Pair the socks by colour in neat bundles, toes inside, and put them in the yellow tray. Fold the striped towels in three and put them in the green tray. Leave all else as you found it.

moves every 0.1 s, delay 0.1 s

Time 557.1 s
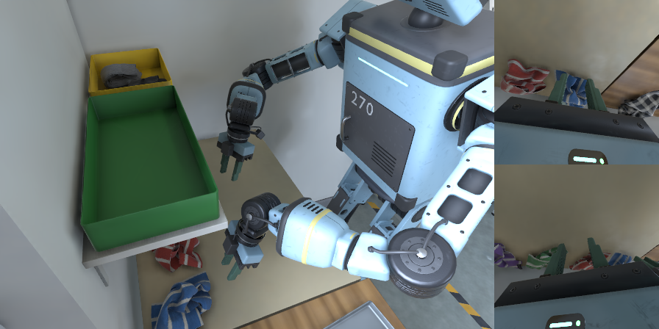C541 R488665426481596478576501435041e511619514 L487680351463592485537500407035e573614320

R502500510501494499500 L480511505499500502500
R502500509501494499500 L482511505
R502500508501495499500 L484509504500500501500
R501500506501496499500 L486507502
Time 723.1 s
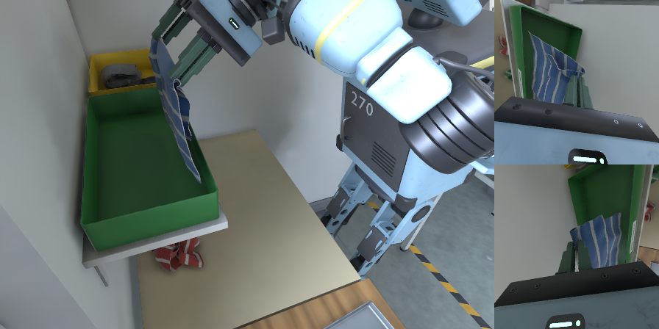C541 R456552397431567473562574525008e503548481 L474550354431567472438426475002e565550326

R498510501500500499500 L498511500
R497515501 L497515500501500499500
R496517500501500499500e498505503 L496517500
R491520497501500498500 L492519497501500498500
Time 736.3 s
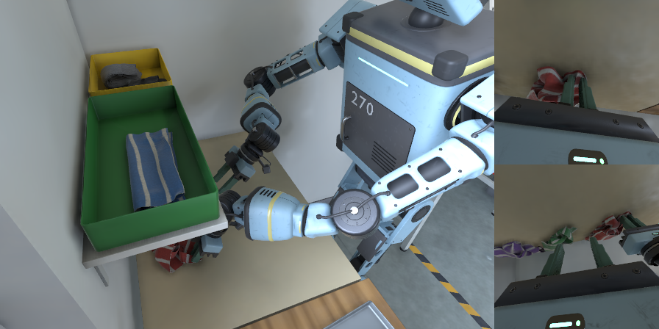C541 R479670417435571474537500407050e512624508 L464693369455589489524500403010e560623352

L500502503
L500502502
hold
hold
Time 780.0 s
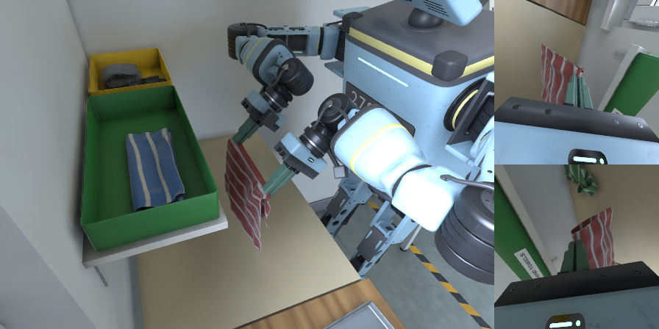C541 R493614407432568473563573525002e497577491 L511613363432568472437427475002e577574306

R492458500497500509500e501478502 L491458499497500509500
R493461500498500508500e501480501 L492460499497500508500
R493460499497500507500e503480501 L493461498497500507500
R494461499497500506500 L494462499498500506500
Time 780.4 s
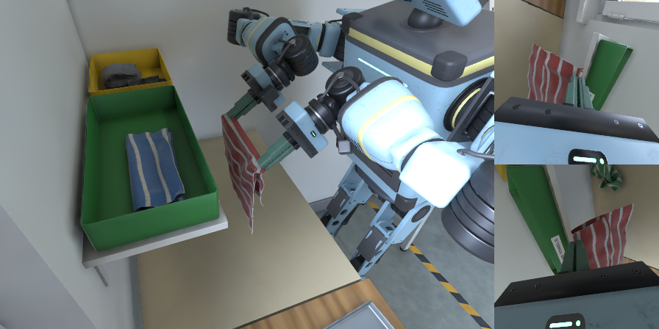C541 R490596407425558470554581521002e497568492 L507594363424558469446418479002e577565307

R495462500498500506500 L494461499498500506500
R495463500498501506500 L495463499498500506500e503480504
R495462499498500506500 L495463499498500506500
R495463499498500505500 L495463499498500505500
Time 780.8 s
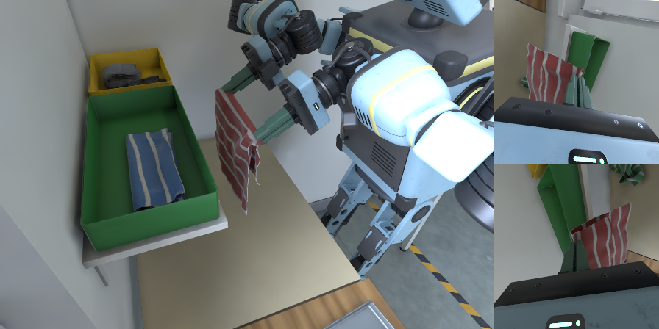C541 R488579406420550468547586518002e499560493 L505577362420550468454413481002e579557308

R495463500498500504500 L494463499498500504500
R495462499499500504500 L493462499498500504500
R493461499499500505500e506480501 L493461499498500504500
R492459499499500504500e507480502 L491458498499500504500
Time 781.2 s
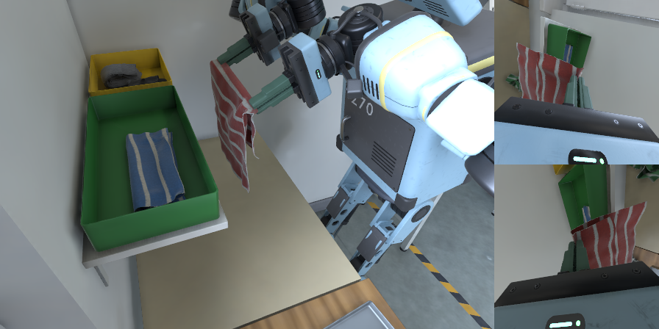C541 R485562406417545467541590517002e501553493 L502560362417545467458410484002e579550310

R490455499498500503500e507481500 L489455498499500504500
R488453498498500503500e507482498 L487453498499500503500
R485456497499500503500e507483496 L485456497499500503500
R483461496499500503500 L483461496499500504500
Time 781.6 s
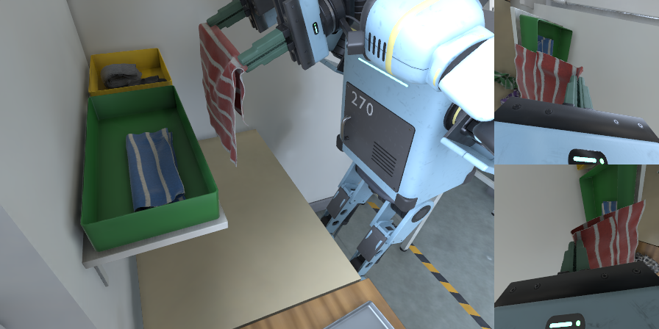C541 R480541405415540466538592515002e504544492 L497540361415540466463408485002e579542315

R482474495499500503500 L482474494499500503500
R478487492500500501500 L478486492500500501500
R474495491501500497500 L474494491501500498500
R471500489501500495500 L470500489501500495500e491499510
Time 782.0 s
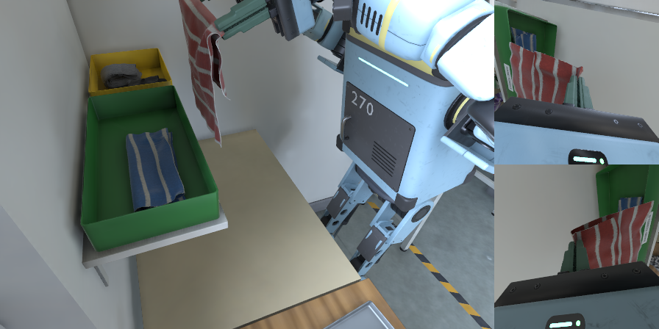C541 R470534401415541467538591515002e505543489 L488533357415540466463408485002e577541318

R471500489502500495500 L470500489502500494500
R475500491502500495500 L475499491502500495500
R480504492502499493500 L481503493502500494500
R488511495503499492500 L488510496503500492500
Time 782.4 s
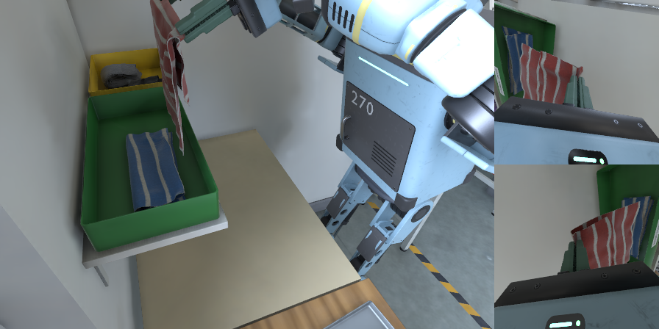C541 R459535397420550468546587518002e505543483 L476533353419549467454413482002e572540323

R494518498503500491500 L494519498504500491500
R497522499503500492500 L497523499503500492500
R499521499503500493500 L499521499502500493500
R500513500 L500512499
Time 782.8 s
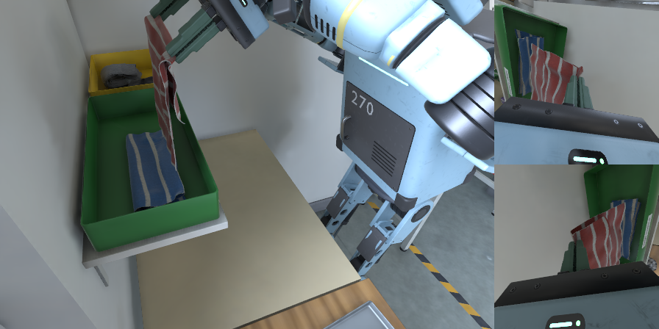C541 R457543396426561470556580522002e504546480 L474542352426560470444420478002e569543324

hold
R500500501500500499500 L501500500
R500500500
hold
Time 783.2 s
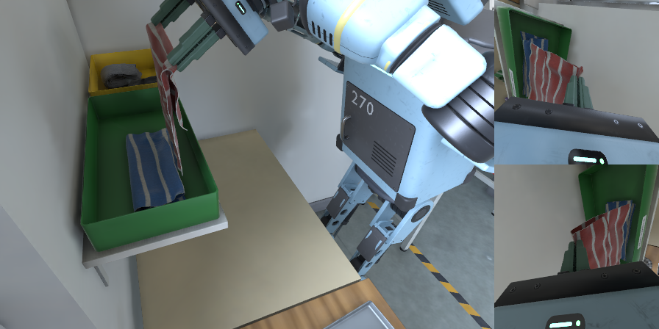C541 R457544396427562471558579523002e504546480 L475543352426561470443421478002e569544324

hold
hold
hold
hold
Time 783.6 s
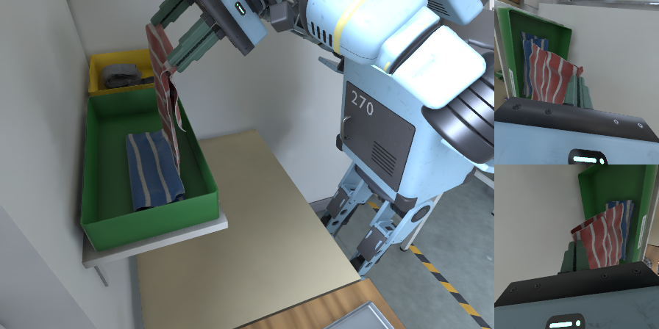C541 R457544396427562471558579523002e504546480 L474543352426561470443421478002e569544324

hold
hold
hold
hold
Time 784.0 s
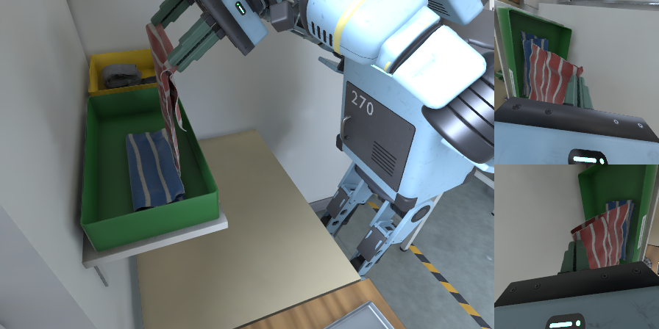C541 R457544396427562471558579523002e504546480 L474543352426561470443421478002e569544324

hold
hold
hold
hold
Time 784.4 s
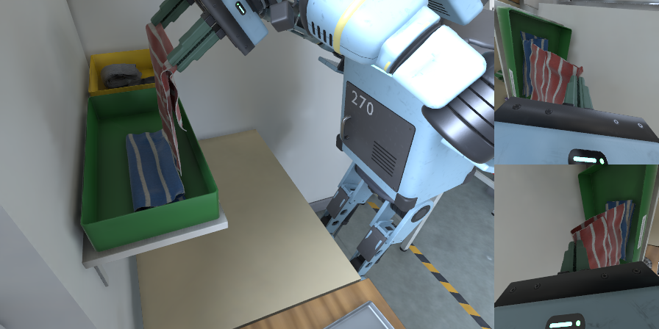C541 R457544396427562471557579523002e504546480 L474543352426561470443421478002e569544324

hold
hold
hold
hold
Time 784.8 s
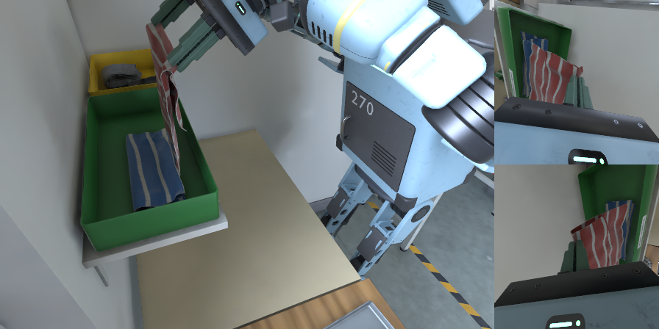C541 R457544396427562471558579523002e504546480 L474543352426561470443421478002e569544324

hold
hold
hold
hold
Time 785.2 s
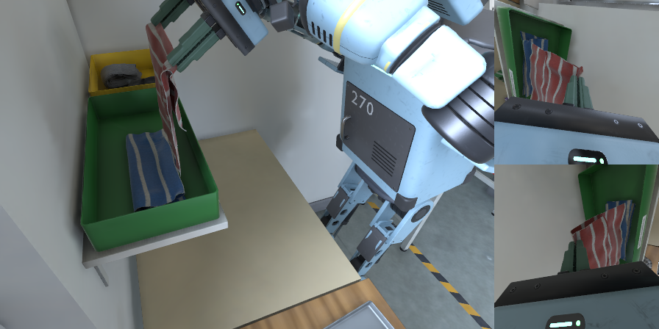C541 R457544396427562471558579523002e504546480 L474543352426561470443421478002e569544324

hold
hold
R500501500 L500501500501500499500
R501506501 L501506500
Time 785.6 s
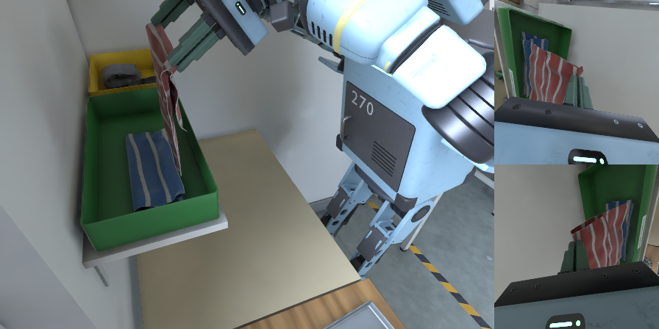C541 R457545396427562471557579523002e504546480 L474543352427561471443421477002e569544324

R502512501501500499500 L502512501500500498500
R502517501501500497500 L502517501500500498500
R501520500501500497500 L501519500501500497500
R495520498501500498500 L494520498e498506498
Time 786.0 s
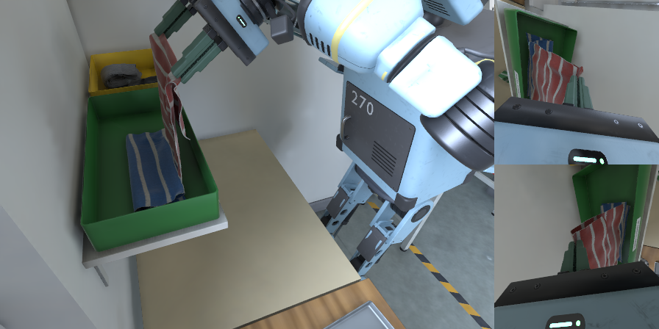C541 R458551396429564471560577524002e502549481 L475550352429564471441423477002e569547322

R488520495501500498500e498505498 L488519496501500498500
R481519493501500497500e498507493 L482519493501500497500
R478517492e498508490 L478518492501500498500
R479519492501500498500 L479518492501500498500
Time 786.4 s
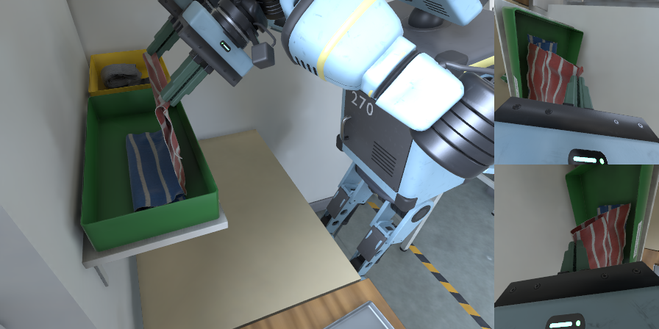C541 R451560393431567472562574525002e501553478 L468558349431567472438426475002e566550324

R482517493501500498500 L482516494501500498500
R484516494500500498500 L484516494
R484516494500500498500 L484515494500500499500
R484516494501500498500 L484516494501500498500
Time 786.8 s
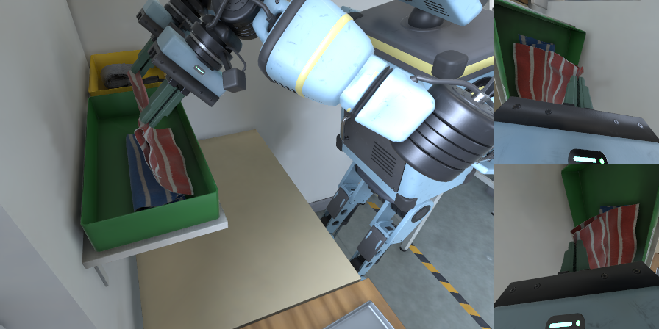C541 R443567390433569473565572525002e501556474 L460565346433569473436427475002e562554327

R484516494501500498500 L483516494501500497500
R482517494501500497500 L482517493501500497500
R482518493501500497500 L482518493501500497500
R483518493501500497500 L483517494501500497500
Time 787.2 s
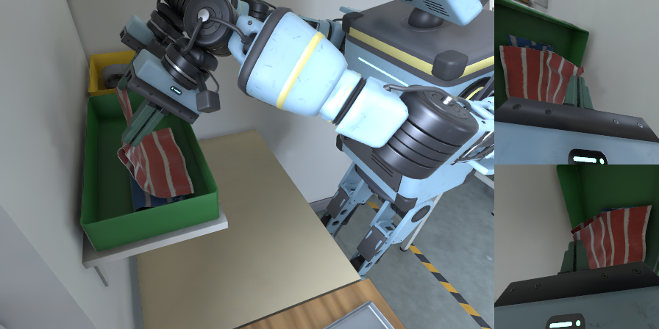C541 R435575387436573474567569527002e502560467 L452573343436572474433431473002e557557332

R484518494501500497500 L484517494501500497500
R487517495501500497500 L487517495501500498500
R491516496501500497500 L490516497501500498500
R494514497501500498500 L493513497501500498500
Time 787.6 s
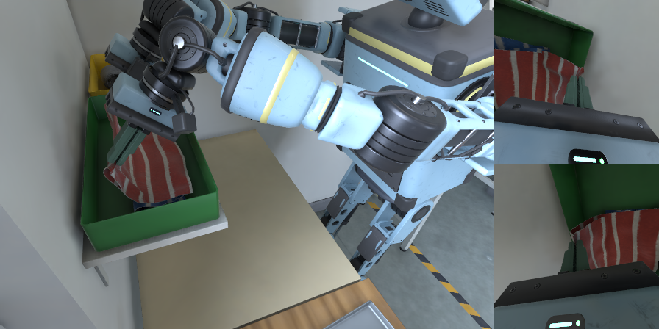C541 R429583385440576476571565528002e504562460 L447581341439575475430434472002e553561339

R495511498 L495510499
R497505500500500499500 L498505499500500499500
R500501500
hold
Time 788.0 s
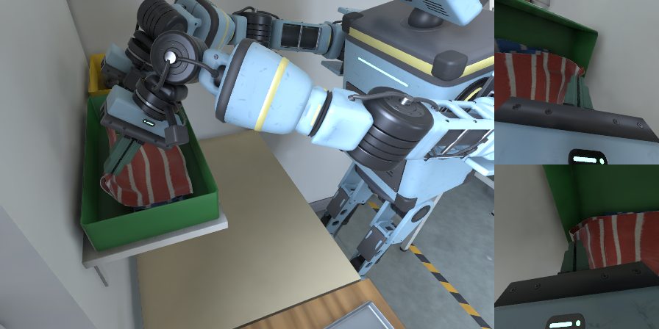C541 R428585384441577476571564528002e504563458 L445583340440576476429436472002e552562341

hold
hold
R506501503501500498500 L506502503501500497500
R513502505502500495500 L513503506502500495500
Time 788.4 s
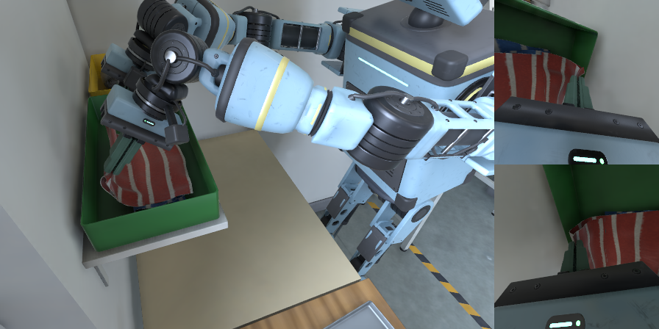C541 R429586385441578476572563529002e504564459 L446584341442578476428437472002e552562341

R518503507503500492500 L518502507503500493500
R520504508504500491500 L520504507503500491500
R519505508504500491500 L520505507504500490500
R519507507503500490500 L519507507504500490500e502496496
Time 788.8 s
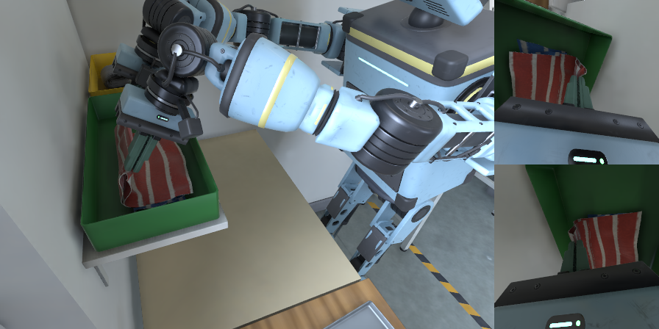C541 R437587388451585481579552531002e503563461 L455585344451585480421448469002e554561338

R518508507503500490500e499497503 L518508507503500490500e502497497
R517508506504500490500 L518509506503500490500
R516507506504500490500 L516508506504500490500
R516511505504499489500 L515510505504500490500
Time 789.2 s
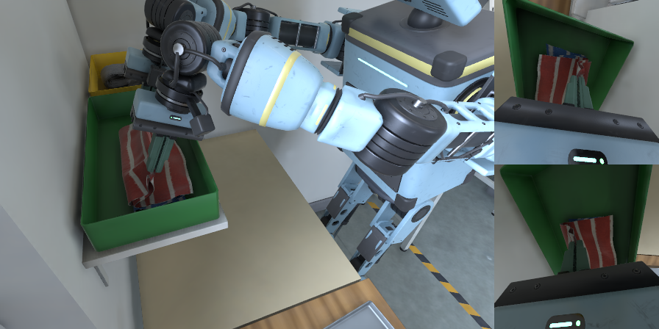C541 R445591391464592486586538534002e503563462 L462589347464592485414461466002e554561337

R513512505504499490500 L513511505504500490500
R511511504503500491500 L511510504503499490500
R510511503503500492500 L509511503503499491500
R508511503503500492500 L508511503503500493500
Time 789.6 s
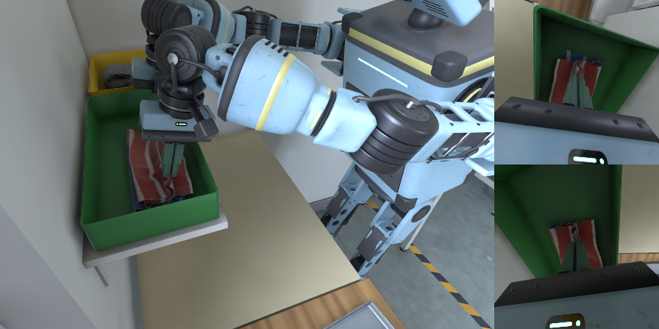C541 R450596393478597491590524536002e503564460 L467594349478597491410476464002e552562340

R506510502502500494500 L506510502502500495500
R504508501502500496500 L504508501501500496500
R502504501 L502504501
R501501501 L501501501
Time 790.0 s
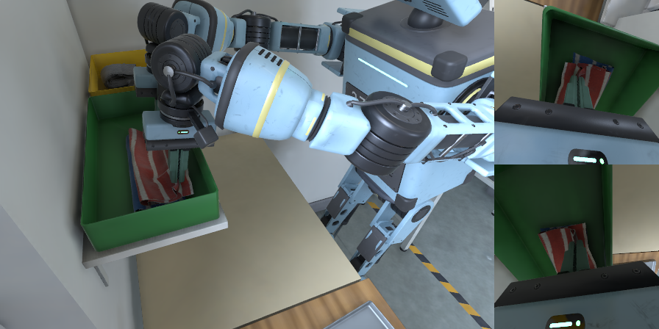C541 R452599394484599494592517537002e504565458 L469597350484598493409482463002e552564340

hold
R500500500
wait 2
R501501500500500499500 L501501500501500499500
R503501501500500498510 L503501501501500498510
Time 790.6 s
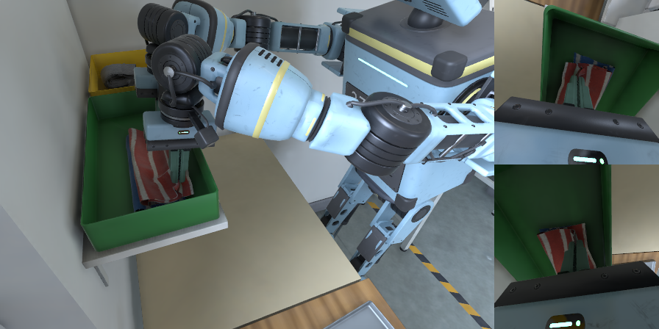C541 R452599394484599494592517536002e503566458 L469597350484598493409482463002e552564340

R504501501500500498508 L504501502501500498508
R503499502501500499511 L504499502500500499514
R503498502501500499500 L504498501500500499500
R503497501 L504497501500500499511
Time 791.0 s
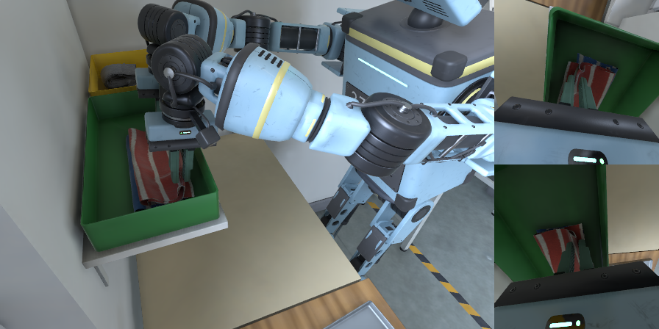C541 R453599395486599495592515537018e503566459 L471597351486599494408485463010e552564340

R502492501 L503492501500500500500
R502484501499500502500 L503484501499500502512
R503477501498500504500 L503477501499500504500
R503475502498500506500 L503476501498500506500
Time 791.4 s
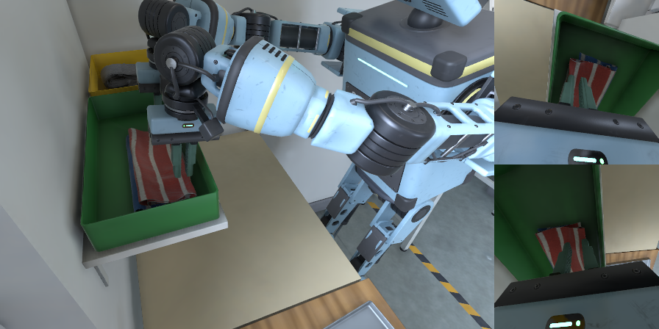C541 R454594395485599493592517537020e503563460 L472592351484599493409483463022e553561338

R501476502497500510500 L502477500496500510500e511489484
R500479503495500513500 L502479498495500513500
R500484503495500513500 L502484497496500513500
R500489503496500512500 L501489498496500512500
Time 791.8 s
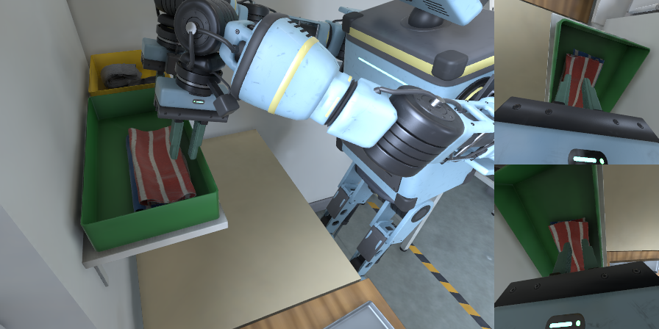C541 R455584396469594487588533535020e501561469 L473582351469594487413466465022e559558330

R499490502496500511500e497498520 L500490497496500511500
R498489503495501511500 L500490497496501511500
R499490503496501511500 L501491498496501511500
R500491503496500510500 L502492498496500510500
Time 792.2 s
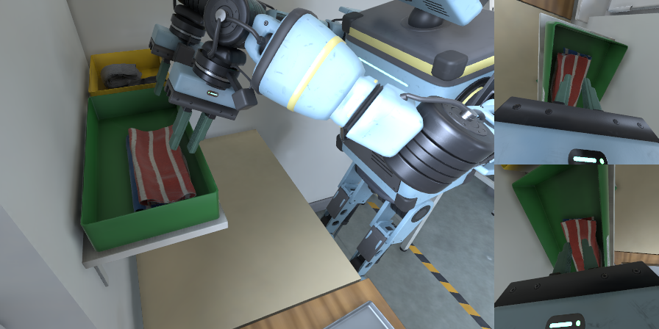C541 R455580397453586481581550531020e500560477 L473578350453586481420449468022e563558323

R500495502497500506500 L501495498498500506500
R499499501499500502500
hold
hold
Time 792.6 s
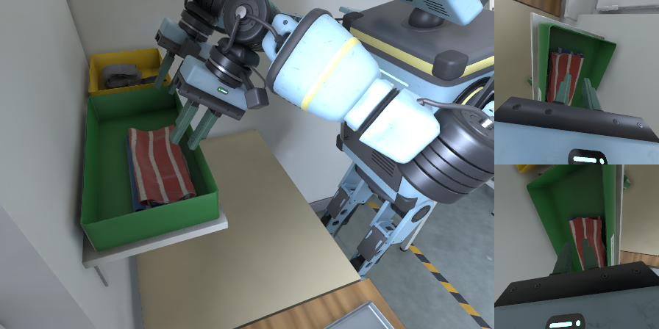C541 R455578398447582478576557530020e499561480 L474576349446582479424442470022e565558321

R514499507498502503503 L515500504500498504500
R528499514495504506504 L530499508500496508503
R537499519492505508500 L541499510501495511500e522501475
R540499520491506509500 L544500511501494513500
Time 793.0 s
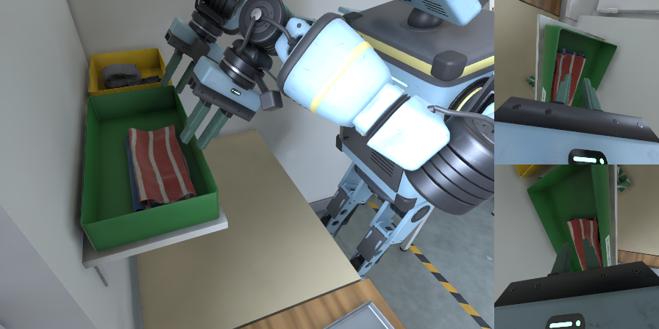C541 R462578402441577476574563524024e498563489 L482576352441577477430436467025e571559314

R536501518490507510500 L539501509501494513500
R529503514490507509500e501503518 L532503507502493512503
R521511509491508503500 L524512504505492508500
R516520506492509497504 L518522503509491504500
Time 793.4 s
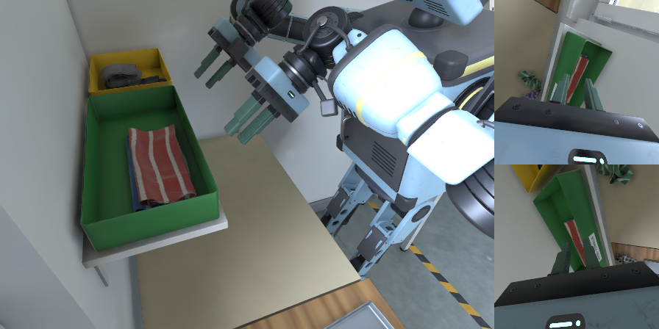C541 R477578409429565471566575506024e498565497 L498576356429565472448425459028e578561307

R512533503492509494500 L514535502511490501500
R511541502491509494500 L512543501510491501504
R508538502493507495500 L509540501508493501500
R506530501495506496500 L506532501507494501500e502516497
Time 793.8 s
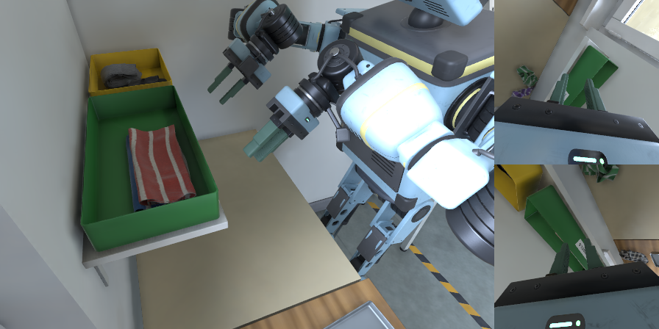C541 R483593411431567472571569487028e497575497 L504593357431566472457431442032e579572305

R504527500496505497500 L505528500506495500500
R504529500495505497500 L505530500505495500503
R503536500493507496500 L504536500507493501500
R503542500492509494500e502526503 L503540499509492501500
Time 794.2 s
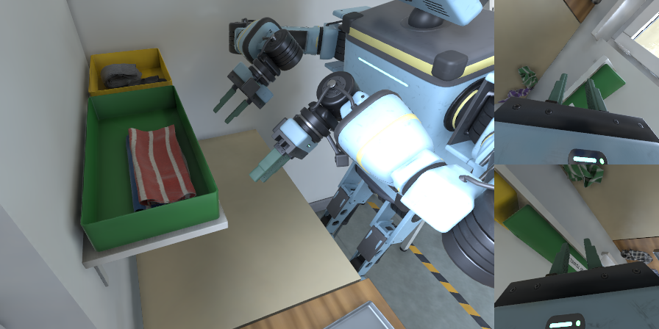C541 R485606411432568473573564476028e497584497 L506606357432568472464436432035e580580304

R502542501491510494500e503526503 L503538498510491502500
R500538501490512494500e504526504 L502533497509491503504
R499537502489513494500e505527504 L502531497509491503500
R499535502489513494503e506525505 L501529497509491503500
